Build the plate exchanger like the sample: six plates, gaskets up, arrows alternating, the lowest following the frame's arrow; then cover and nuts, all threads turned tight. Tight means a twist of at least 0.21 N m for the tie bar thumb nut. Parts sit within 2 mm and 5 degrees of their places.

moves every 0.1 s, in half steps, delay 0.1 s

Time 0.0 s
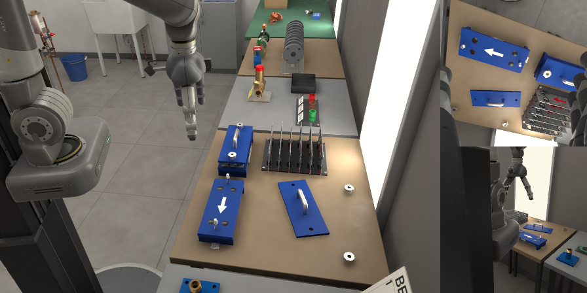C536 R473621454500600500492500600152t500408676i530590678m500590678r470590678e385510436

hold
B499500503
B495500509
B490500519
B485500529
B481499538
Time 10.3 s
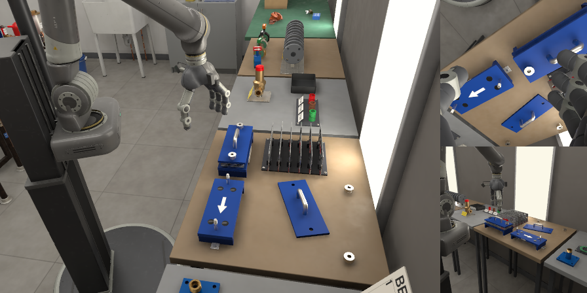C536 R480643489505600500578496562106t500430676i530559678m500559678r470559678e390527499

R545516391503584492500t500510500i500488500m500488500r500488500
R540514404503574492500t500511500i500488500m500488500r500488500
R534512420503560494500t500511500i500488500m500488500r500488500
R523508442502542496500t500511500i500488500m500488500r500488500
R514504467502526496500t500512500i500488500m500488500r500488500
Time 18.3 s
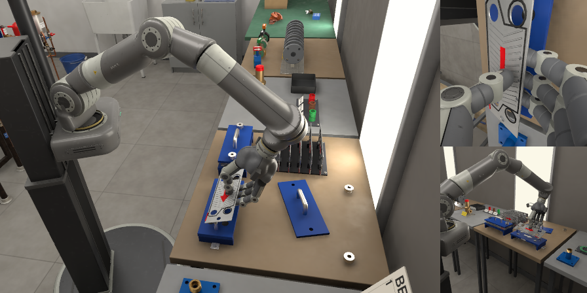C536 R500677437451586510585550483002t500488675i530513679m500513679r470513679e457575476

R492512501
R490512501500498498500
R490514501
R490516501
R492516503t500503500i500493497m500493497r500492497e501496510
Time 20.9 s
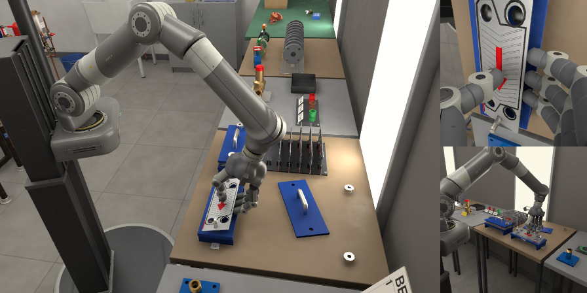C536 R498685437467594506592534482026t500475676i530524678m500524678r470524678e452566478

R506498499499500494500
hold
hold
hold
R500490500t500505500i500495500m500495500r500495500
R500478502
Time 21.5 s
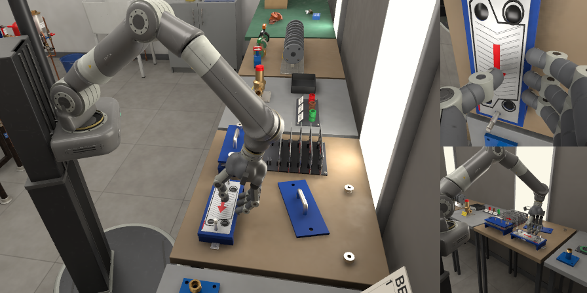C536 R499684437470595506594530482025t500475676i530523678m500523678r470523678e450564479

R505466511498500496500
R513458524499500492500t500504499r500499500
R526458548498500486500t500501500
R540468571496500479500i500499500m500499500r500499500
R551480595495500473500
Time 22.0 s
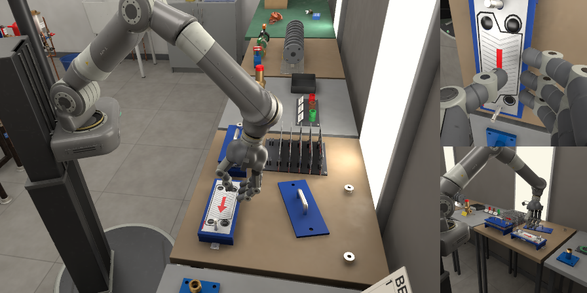C536 R503676442477597504595523481015t500480676i530518678m500518678r470519678e446557483

R561492610494500469500
R564496617492500467500
R565498615492500465500
R565498615494500463500
R565498615494500463500
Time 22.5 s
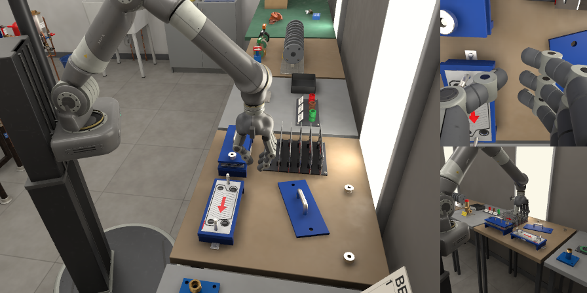C536 R520673472506600498598494481014t500480676i530517678m500517678r470518678e438548498

R564498617494500465500
R563498614494500465500
R558500602494500467500
R550500587495500473500
R537500561496500479500
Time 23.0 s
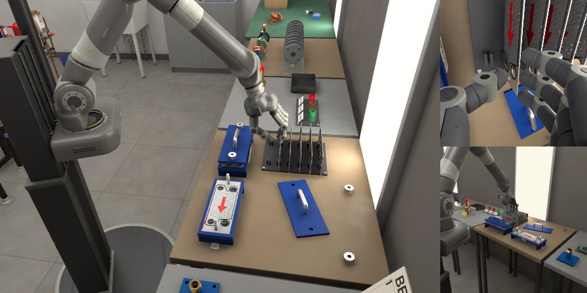C536 R538672503538592492591462482014t500480676i530517678m500517678r470518678e435547515

R522500537497500488500
R508500515499500494500
R504500502
hold
hold
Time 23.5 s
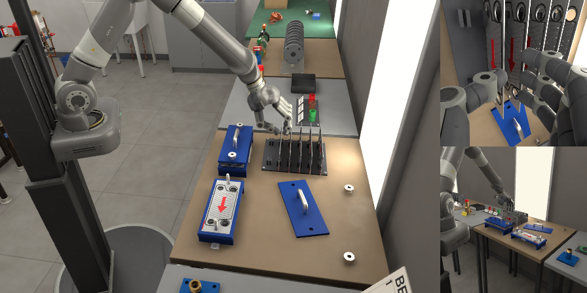C536 R544672512547588490586452483014t500480676i530517678m500517678r470518678e435549523

R498506500500498500500
R498514500
R500526500
R500534500
R500536500
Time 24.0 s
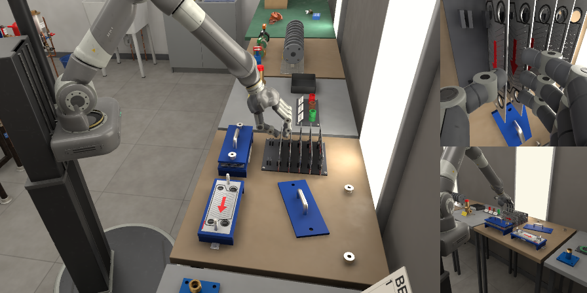C536 R544675513547588491586452483014t500480676i530517678m500517678r470518678e436550523

R500532500t500505500i500496500m500496500r500496500
R500524500i500495500m500495500
R500514500t500506500i500495500m500495500r500495500
Rt500506500i500495500m500495500r500495500
R498502500t500505500i500495500m500495500r500495500
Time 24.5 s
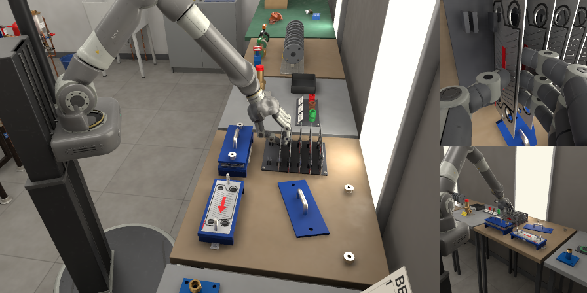C536 R544683513547588491586452483006t500484676i530513678m500513678r470514678e440553523

Rt500500499i500499500m500499500r500499500
Rt500504498i500498499m500498499r500499499
R502502500t500507497i500497498m500497498r500498498
Rt500509496i500496498m500496498r500497498
R500498500t500508497
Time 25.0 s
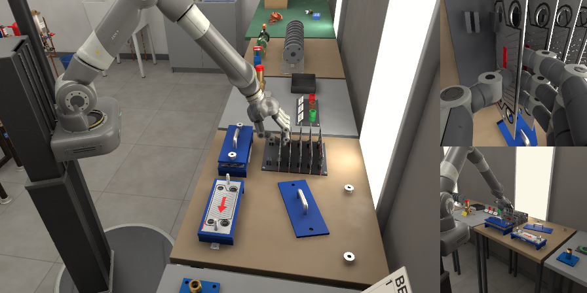C536 R544683513547588491586452483002t500486676i530511678m500511678r470512678e440553523

R500492500
R500480500
R500460500r500497499
R500438500
R497422496502504502500
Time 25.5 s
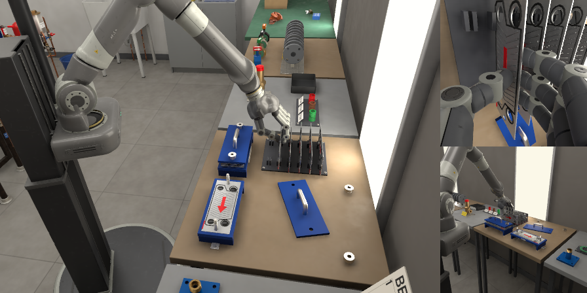C536 R543677513547588491586452483001t500487676i530511678m500511678r470512677e436549523

R492416487507514505500r500497499
R481426474517530508500
R467444458525546511500
R457466442530564516500
R448482431534580520500
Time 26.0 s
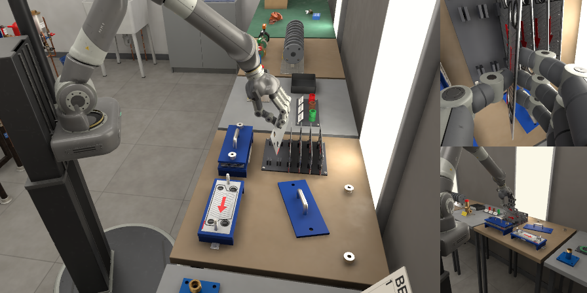C536 R539659507540591492582460460000t500488675i530511678m500511678r470511677e428543519

R443490425533588524500
R441494422529590526500
R441496422523592525500
R441496422519594523500
R439496422514594516500
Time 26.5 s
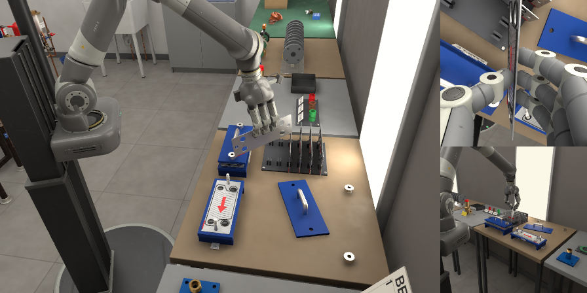C536 R523656487515599497527493404000t500488675i530511678m500511678r470511677e428542516

R437500422509594505500
R434502426509594491500
R434504426509594479500
R433506425509592473500
R433510425514590469500
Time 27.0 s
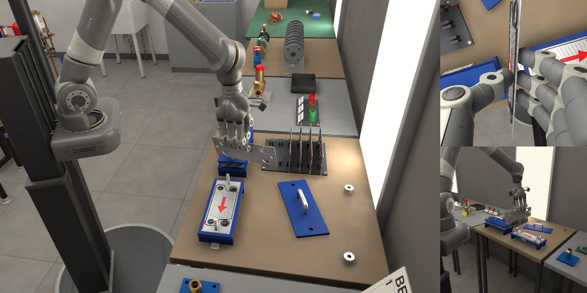C536 R505656466516599498441508420000t500488675i530511678m500511678r470511677e422538514

R434512426518588466500
R436516428522584466500
R445522439521570472500
R457530453519556476500
R468538464516542482500e511504473
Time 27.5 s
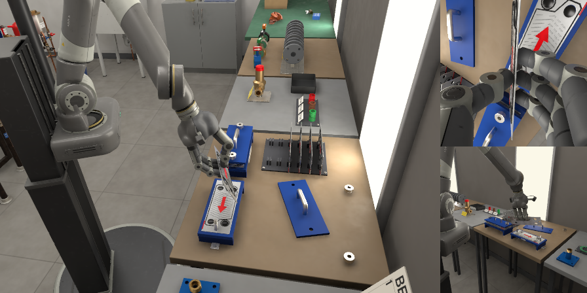C536 R488660446541591493409540490000t500488675i530511678m500511678r470511677e409531504

R475546475512528487500
R485550488507516493500
R491548495
R494538501
R494528503
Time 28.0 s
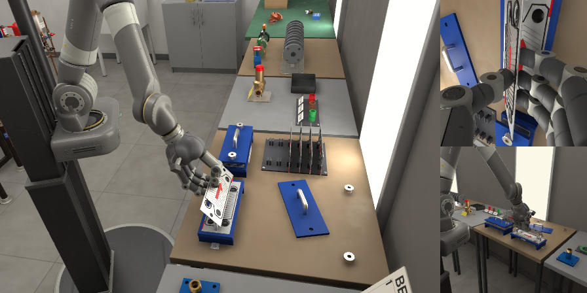C536 R483672440549587491415549517000t500488675i530511678m500511678r470511677e417534498

R494518501i500495498m500495498r500496499
R496512502
R498510502
hold
hold
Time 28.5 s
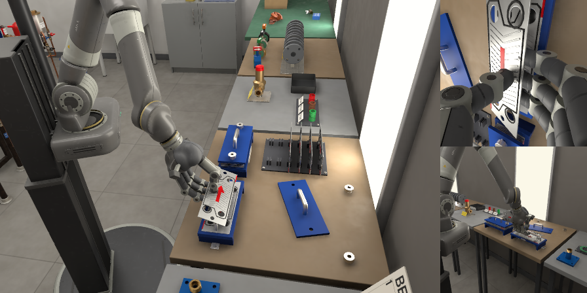C536 R482677440549586490415550516001t500488675i530513679m500513679r470513679e421536498

Rt500505499i500493497m500493497r500494497
hold
R502506502
R504510502
R506512503
R508514501
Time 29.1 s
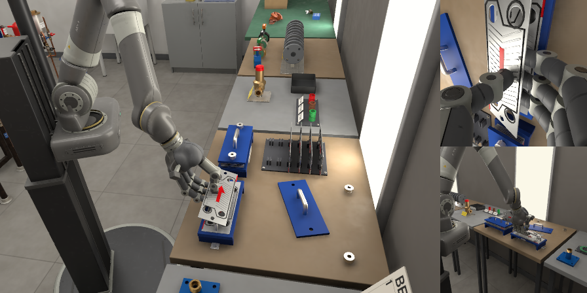C536 R482677440550586490415551516002t500488675i530513679m500513679r470513679e421537498

R508516501
R508516501
R506516503
R504512500
hold
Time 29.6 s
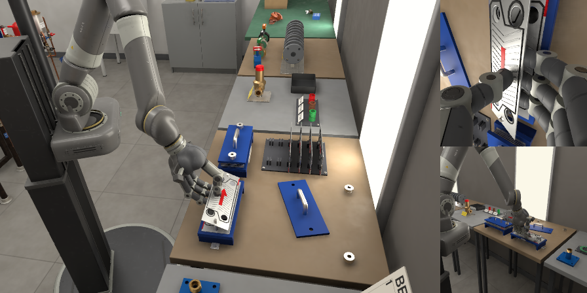C536 R484680440549587490415550516001t500487675i530513679m500512678r470512678e425539498

R502502500
hold
hold
R502506500
R502512500
R502518500
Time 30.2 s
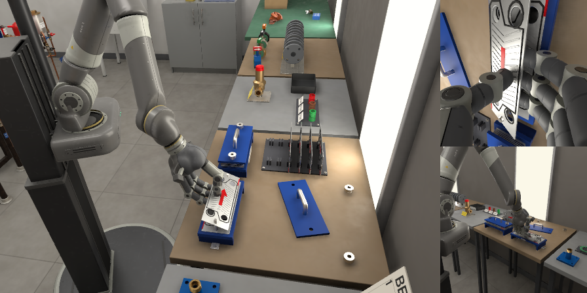C536 R484680440549587490415550516001t500487675i530513679m500512678r470512678e426539498

R504520500502500504500t500504499i500495498m500495498r500496499
R506518499501500506500t500501500i500498499m500498499r500499500
R506512499501498508500t500499500i500501500m500501500r500501500
R508506499503498510500t500497500i500501499m500501499r500501499
R508500501503500510500t500495500i500502499m500502499r500502499
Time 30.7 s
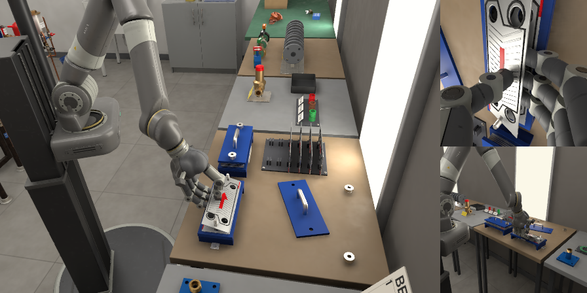C536 R484684440545589491413546517005t500487675i530515679m500515679r470515679e430542498

R504500500503500512500t500495500i500502499m500502499r500502499
R500500502502500516500t500489501i500508499m500508499r500508499
R496500502502500516500t500488501i500508499m500508499r500509499
R490500501502500514500i500505500e509506509
R490500501503500510500t500497500i500501500m500501500r500501500
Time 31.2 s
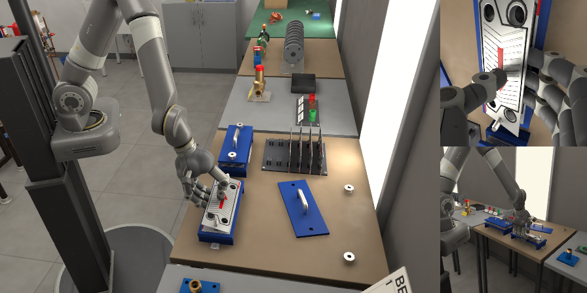C536 R484684440535594493408535518022t500477676i530522678m500522678r470522678e431543501

R494500499501500508500t500501500i500499500
hold
Rr500498500
hold
hold
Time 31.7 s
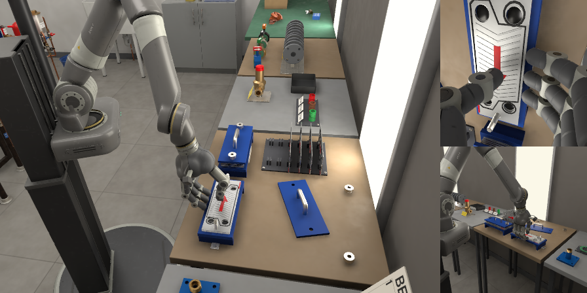C536 R482684441529596494406529518025t500475676i530523678m500523678r470523678e433544502

R500490502t500504500i500496500m500497500r500497500
R500478502500498500500t500505500m500496500r500496500
R507464509500490502500i500496500m500496500
R518456516495480505500t500501500i500499500m500499500r500501500
R536462535491458511500t500504499i500498500m500498500r500499500
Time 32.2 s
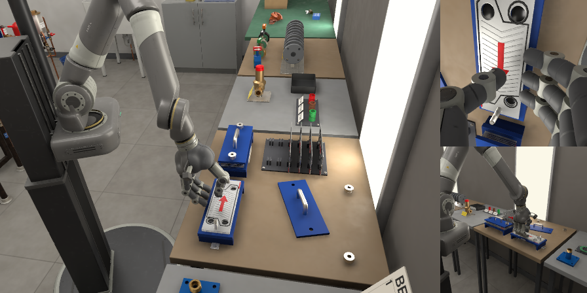C536 R483680441529596495405529514018t500479676i530520678m500520678r470519677e429541504

R554470553486436514500t500501500i500500501m500500501r500501500
R569484565484418518500t500503499i500499500m500499500r500499500
R580494574485404522500t500500501i500499500m500499500r500498501
R583498581489400523500t500501499i500498499m500498499r500499500
R583498581492400519500t500504499i500497499m500497499r500498500
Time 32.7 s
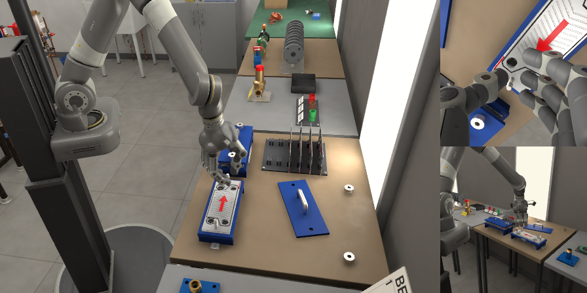C536 R498673456516599497415512450014t500481675i530519678m500519678r470519678e431543512

R581498578492398513500t500499500i500499500m500499500r500499500
R581498578493398507500t500498501
R579498580492400497500
R575498578490400487500
R573498577483400478500
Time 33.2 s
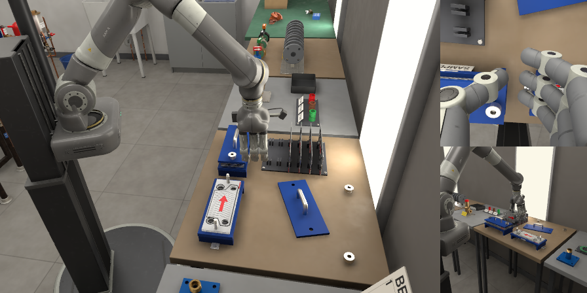C536 R521672479507600498495498400013t500481676i530517678m500517678r470518678e439550514

R573498579477402473500
R573498581473404473500
R573498577467406472500
R566498570465416476500
R555500561468430480500
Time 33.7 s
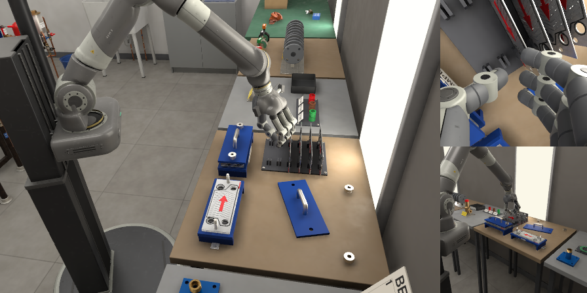C536 R542672501533594493574470440014t500481676i530517678m500517678r470518678e439550516

R541500543476450485500
R525500525483470490500
R511498511493488493500
hold
hold
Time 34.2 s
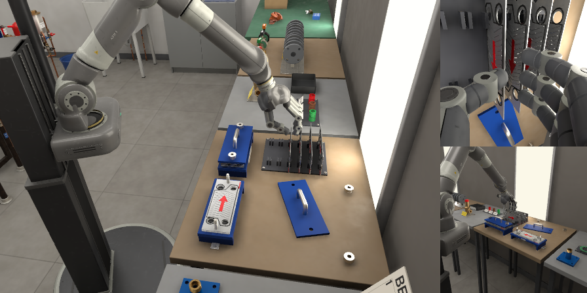C536 R552672511547588491586452483014t500481676i530517678m500517678r470518678e440552521

R500500498500500500500
R500502500
R498506498
R498514498
R500526498
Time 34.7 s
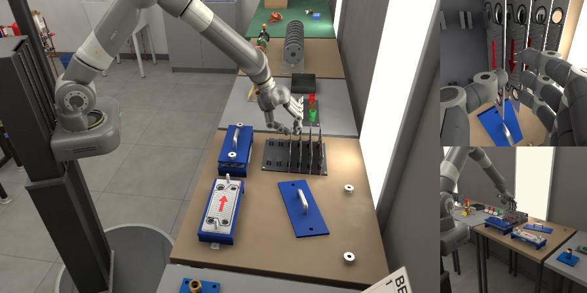C536 R552672511547588491586452483014t500481676i530517678m500517678r470518678e440552521

R500534498
R500538498
R500534498t500504500i500496500m500496500r500496500
R498526500t500505500i500495500m500495500r500495500
R500514500t500505500i500495500m500495500r500495500
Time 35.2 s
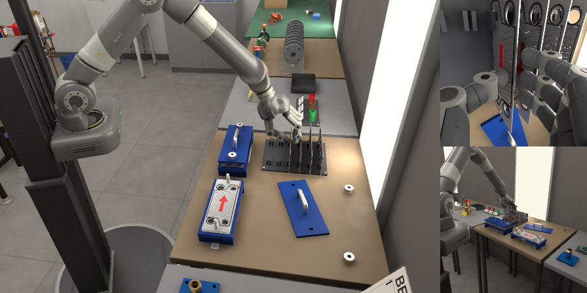C536 R552681511547588491586452483012t500481676i530516678m500517678r470517678e444556521

R500506500t500505500i500495500m500495500r500495500
Rt500505500i500495500m500495500r500495500
Rt500499500i500499500m500499500r500495500
Rt500502499i500499499m500499499r500499499
Rt500506497i500497498m500497498r500498498
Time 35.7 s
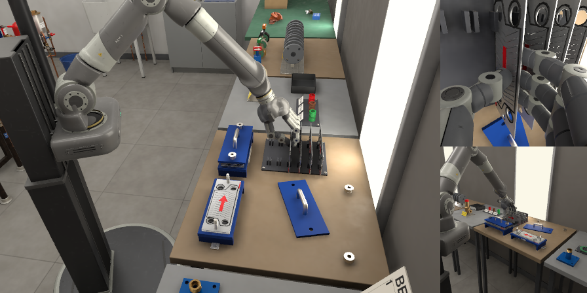C536 R552683511547588491586452483003t500486676i530511679m500511679r470511679e445557521

Rt500509496i500496498m500496498r500497498
R500498500t500508497
R500490500
R500478500
R500454498
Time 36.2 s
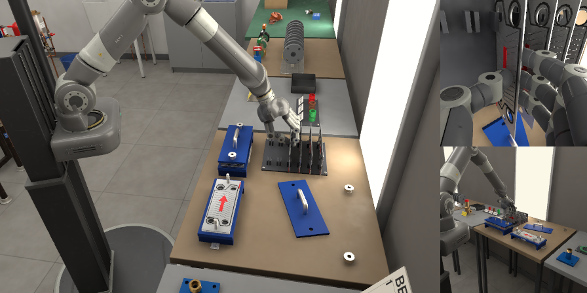C536 R552682511547588491586452483001t500487675i530511678m500511678r470511678e445557521

R500432498
R493418491502500504500
R485416478503500510500
R470432452504500519500
R452456430505500527500
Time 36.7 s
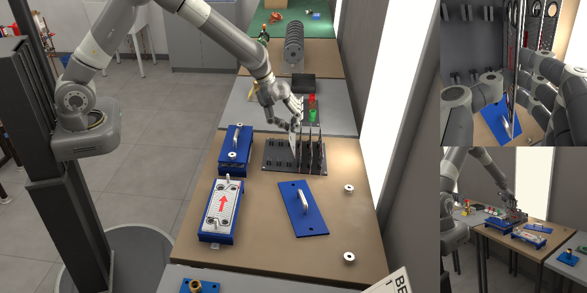C536 R550664508544589492588455483000t500488675i530510678m500511678r470511678e437549517

R439480408506500535500
R428496397509500541500
R423504390509500545500
R423504388509500545500
R423504390509500545500
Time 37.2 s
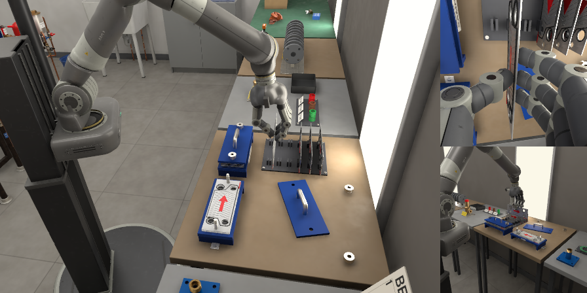C536 R532659483513599497597487481000t500488675i530510678m500511678r470511678e436546502

R423506390509500545500
R423508388509500545500
R423510390509500545500
R426514396507500541500
R436522410508500537500
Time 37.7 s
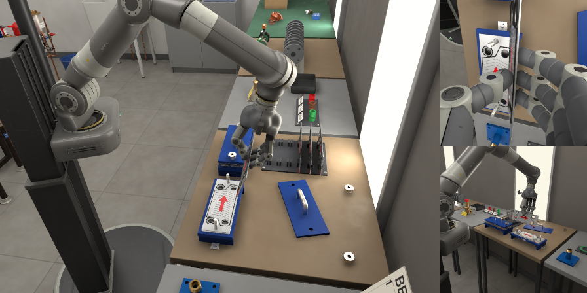C536 R510660453472596505594528482000t500488675i530510678m500510678r470511678e446556487

R452536432505500529500
R469550454502500520500r500496498
R487552478501500510500
R499550492
R504540498500500502500
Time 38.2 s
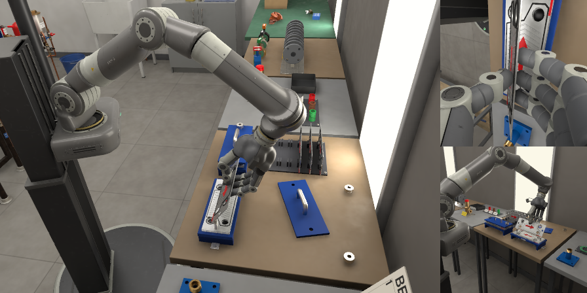C536 R499670437452587510585549484000t500488675i530511678m500510678r470510678e454570477

R506530499
R506520499
R504512498
Rt500505499i500493498m500494498r500493498
hold
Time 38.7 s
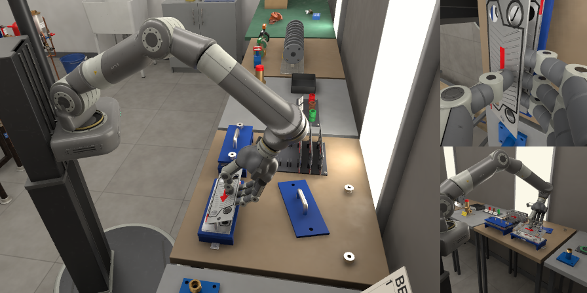C536 R500677437450586510585551484002t500488675i530513679m500513679r470513678e457575476

hold
R500504500
R498506502
R496510502
R494512501500502498500
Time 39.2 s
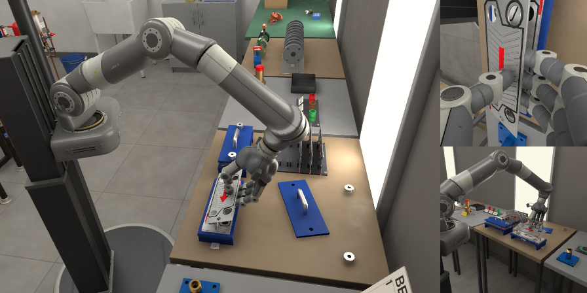C536 R500677437450586510585551484002t500488675i530512679m500513679r470512679e458575476

R492512503
R490514503
R490516503
R492516503
hold
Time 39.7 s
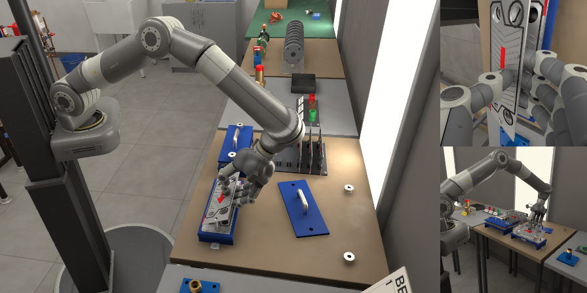C536 R498679437450586510584551483002t500487675i530513679m500512679r470511679e457574476

R498502502
hold
hold
R498506502
R498512502t500504499i500495497m500496498r500496498
R498516502498498498500t500501499i500498499m500498499r500499499
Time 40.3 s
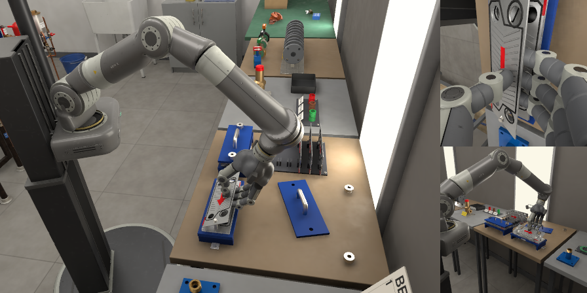C536 R497680437451586510585550483001t500487675i530512679m500512679r470511679e457574476

R496518502498498496500t500499500i500501500m500501500r500501500
R494514501499500494500t500497500i500502500m500502500r500501500
R494508501499500492500t500496501i500503500m500503500r500502500
R494502503497500490500t500495500i500503499m500503499r500503499
R496498503497500488500t500488501i500510499m500509499r500510499
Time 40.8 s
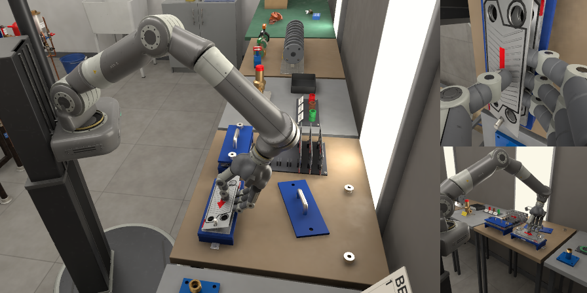C536 R497684437454588509587547483007t500485675i530516679m500516679r470515680e456573476

R502496500498500486500t500487501i500510499m500509499r500510499
R506498497498500486500t500492501i500506500m500505500r500506499
R510500497498500486500t500498500i500502500m500501500r500503499
R512502499498500486500t500502500i500499500m500499500
R508502499497500490500r500499500
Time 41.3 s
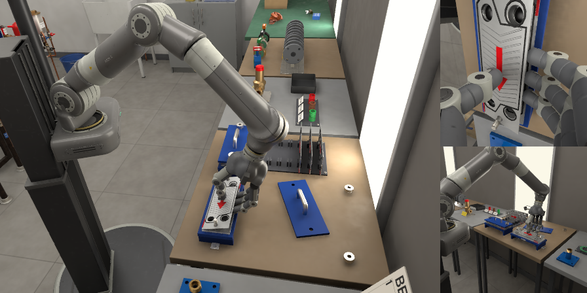C536 R498684437466594507592535482027t500473676i530524678m500524678r470524678e452566477

R504502498499500494500m500499500
Ri500499500
R502500498r500499500
hold
hold
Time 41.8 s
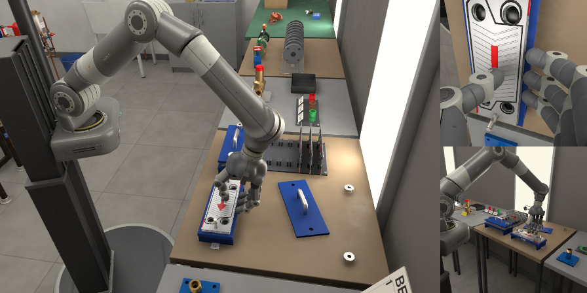C536 R499684437471595506594530482024t500475676i530523678m500523678r470523678e450564477

R500490500t500505500i500496500m500496500r500497500
R500480502i500495500m500495500r500496500
R505466509498500498500
R514460518499500494500t500502499i500499499m500499499r500500501
R528460536497500490500t500505498i500498499m500498499r500498500
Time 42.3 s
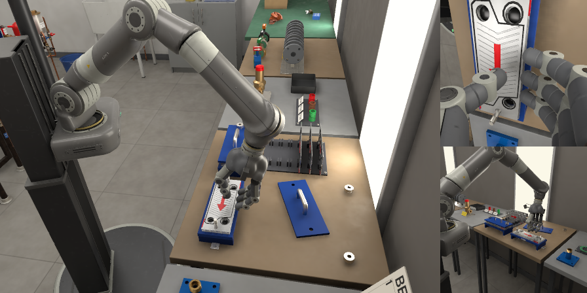C536 R500680438471596506594529481016t500480676i530519678m500519678r470520678e449561478

R544466554496500483500t500501500i500499500m500499500
R561480576495498477500t500499501
R572492589495498473500t500498501
R577498596495500471500r500499500
R579498596494500469500
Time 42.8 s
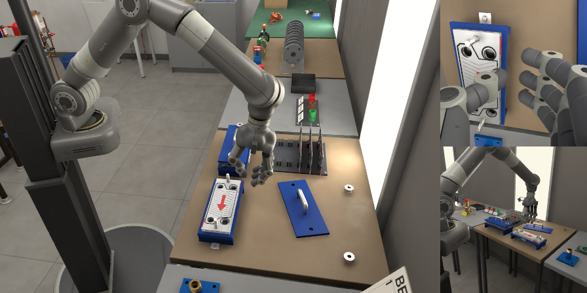C536 R514673454489599502598511482013t500481676i530517678m500517678r470518678e444554488

R579498598494500469500
R579498598494500467500
R579500596494500467500
R579500596494500469500
R581500598496500469500
